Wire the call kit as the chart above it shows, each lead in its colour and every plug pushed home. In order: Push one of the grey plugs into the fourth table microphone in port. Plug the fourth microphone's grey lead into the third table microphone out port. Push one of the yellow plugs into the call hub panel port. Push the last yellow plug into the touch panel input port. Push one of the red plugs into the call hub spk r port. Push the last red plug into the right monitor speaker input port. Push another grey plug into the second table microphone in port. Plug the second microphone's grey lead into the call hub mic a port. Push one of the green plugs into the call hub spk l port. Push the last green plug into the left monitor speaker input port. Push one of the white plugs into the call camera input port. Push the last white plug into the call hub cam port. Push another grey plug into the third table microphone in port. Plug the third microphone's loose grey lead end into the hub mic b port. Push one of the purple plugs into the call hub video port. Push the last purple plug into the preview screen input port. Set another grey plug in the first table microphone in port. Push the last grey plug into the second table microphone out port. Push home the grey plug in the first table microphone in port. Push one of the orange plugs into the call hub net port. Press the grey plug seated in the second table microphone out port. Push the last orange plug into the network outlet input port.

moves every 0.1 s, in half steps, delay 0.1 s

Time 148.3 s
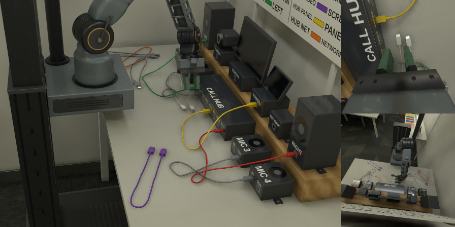C532 R532707632510592463403500474027e491587631

R486518495499494501495
R470540489499486501500
R462558485500482500500
R464566486500482500500
R475562491500488500500
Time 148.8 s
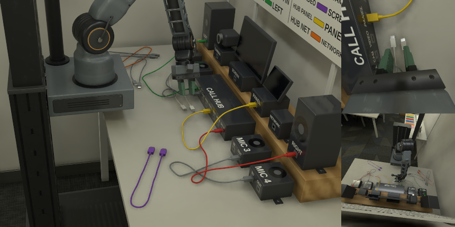C532 R526716629513592463406500465022e495592634

R489550498
R497528500
hold
hold
R501500501500500500477
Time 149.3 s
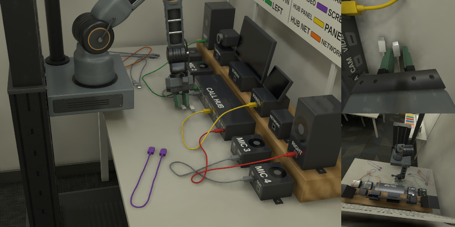C532 R524724628515592464408500462022e499597637

hold
hold
hold
hold
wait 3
R502480491
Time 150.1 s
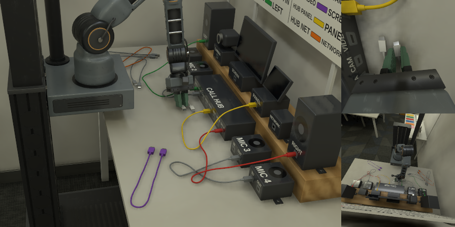C532 R524724629515592464408500462015e499597637

R509458481
R518436457496500499500
R527428438496498499500
R528432439501486501500
R523442454509472505500
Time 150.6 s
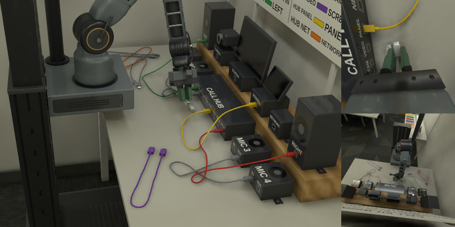C532 R528711619516592463408500460015e492585624

R515458481513450509500
R510470504516430512500
R506480514512426514500
R505484512509432511500
R503486511506436508500
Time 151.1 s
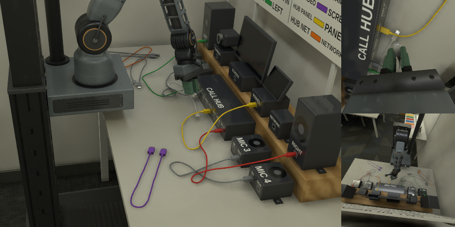C532 R531702617521597485445499417015e484578616

R502486513503436506500
R505484518502434504500
R508484526500436503500
R514486556500448497500
R519490587498462493500
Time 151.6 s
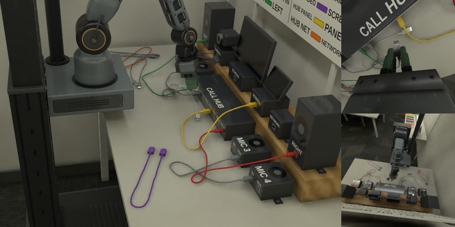C532 R533698622523597498492500400015e481576615

R523492612500476492500
R526492623502484489500
R528494627502486486500
R528494627502488486500
R528494627502488489500
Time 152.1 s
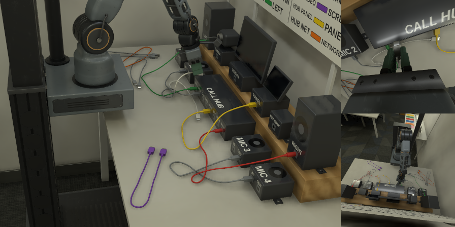C532 R540695655533594503512499401015e482579629

R528494627502488491500
R526494626501488496500
R523494615500488500500
R517494591501490501500
R513496560501494501500
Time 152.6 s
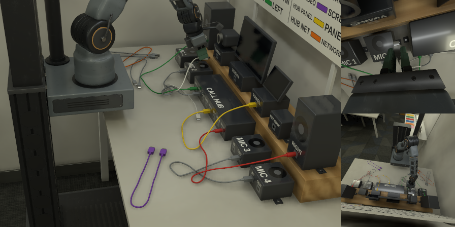C532 R546694686536593507522499402015e484587642

R506498529
hold
R500500500
hold
R503504500
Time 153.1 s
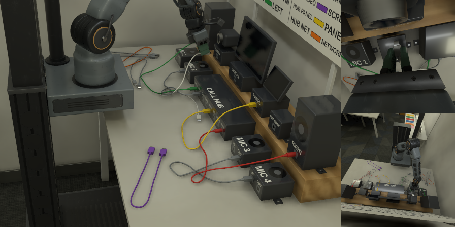C532 R547694690535593508523500403015e485589644

R516516501501498499500
R527524503
R531520504
R527508506
R522502506
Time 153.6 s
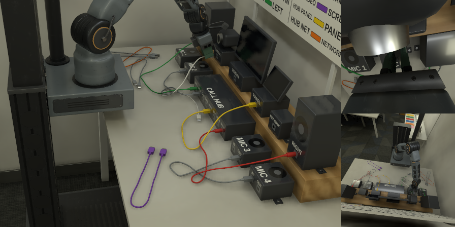C532 R552698690536593509524500403015e489593645

R517500505
hold
hold
R506500503
R510500504501500496500
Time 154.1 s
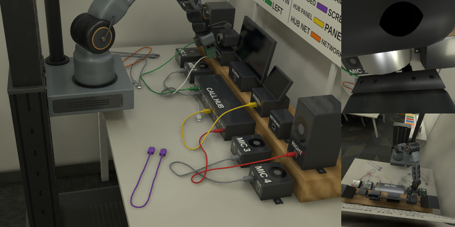C532 R554698691535593509524500403015e490594646

R514500505503500494500
R517502505
R522502506
R520500505
R517500505
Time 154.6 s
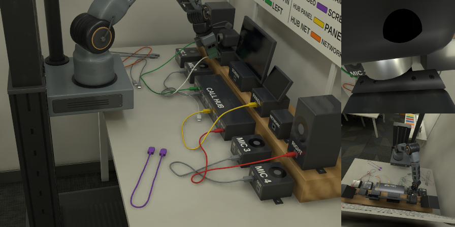C532 R555698692538592509524500403015e490595646

hold
R519500503
hold
hold
R510498501
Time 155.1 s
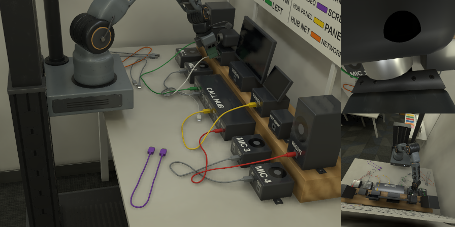C532 R556698692538592509524500403015e490595646

R501498499500500500511
hold
R500498500501500501500
hold
R499496499
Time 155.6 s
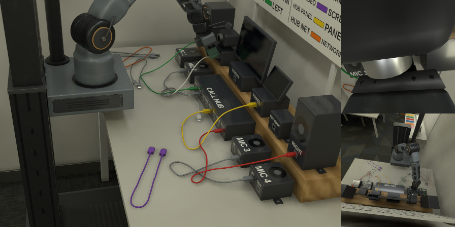C532 R556698691538592509524500403026e490594646

R486480495
R471464493
R460458491
R460464491
R473480494
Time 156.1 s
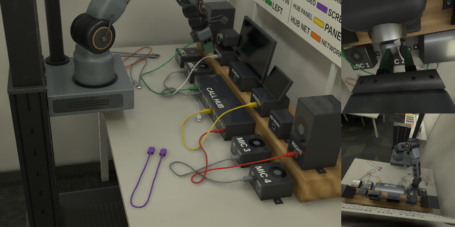C532 R548689689538592510524500403026e484587642

R490492496
hold
hold
R498504482497512503490
R495508461497528506500
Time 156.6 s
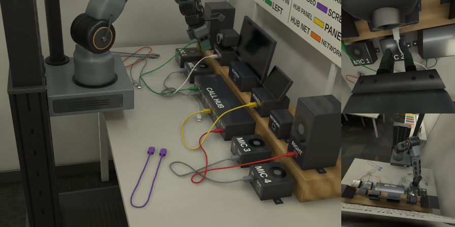C532 R547689688538592508521500402026e483586642

R492514428499548510500
R490518404501566514500
R486522385502580518500
R482524373505590521500
R479526368508596521500
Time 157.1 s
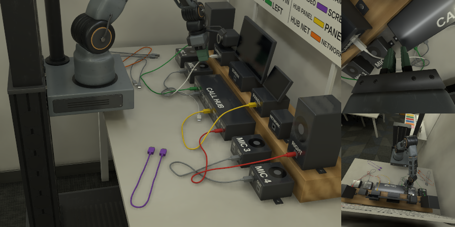C532 R544694663523597490461500408016e485584635

R481526369512596519500
R481532375513592515500
R483540379516590512500
R483546390516582509500
R487544407514570505500
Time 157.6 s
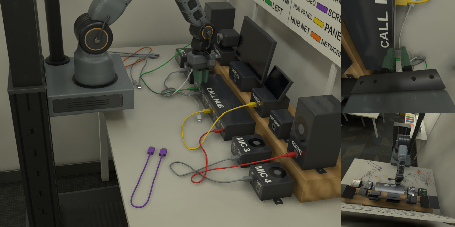C532 R539705628501600496404500472016e492584620

R491536432511550502500
R495524455507534501500
R498512479
R500504494500504500500
R500500500
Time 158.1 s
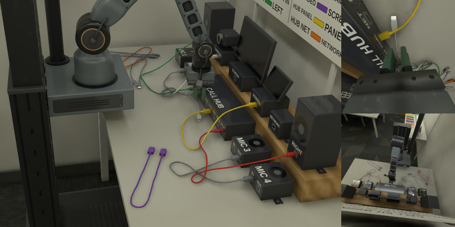C532 R538709620500600500400500493016e496586614

hold
R500502500500500497500
R504518501502502483500
R509536502501502469500
R507548501501502472500
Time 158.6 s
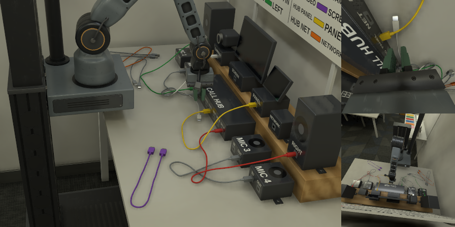C532 R539714620514599500401514494016e497587614

R503550503502502483500
R501542501501502493500
R499534501
R500526500
R500522500
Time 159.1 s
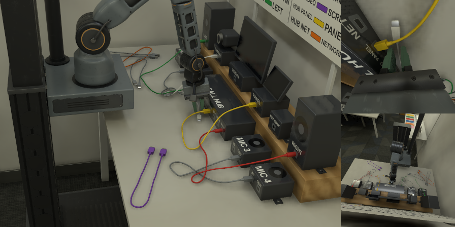C532 R540724621518598502402518495016e504594616

R500516500499500499484
R500508500
hold
hold
hold
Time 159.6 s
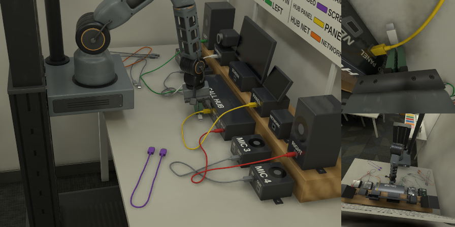C532 R540725621518598502402518495003e505596616

hold
hold
hold
R488498516499500499500
R482496529
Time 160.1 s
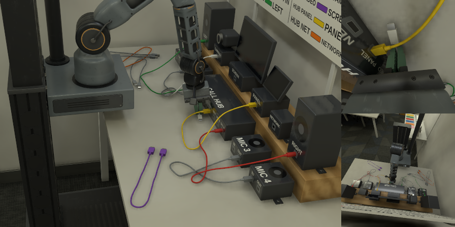C532 R539725622518598502402518495003e505595616

R484496523499500499500e493496520
R492500509
hold
hold
hold
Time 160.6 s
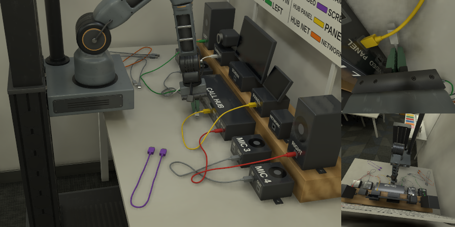C532 R537725625518598501402518495003e504595619

hold
hold
hold
R499500499499500501500
R500498500
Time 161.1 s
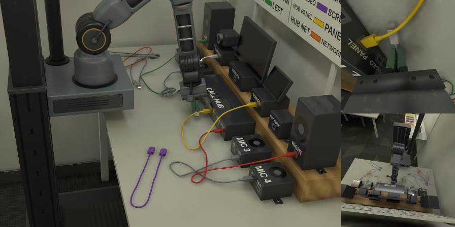C532 R537725625518598501402518495003e504595619

R500498500500500503500
R500498500500500506500
R501498499500498508500e503500497
R503498500499496510500
R492492506500492518500
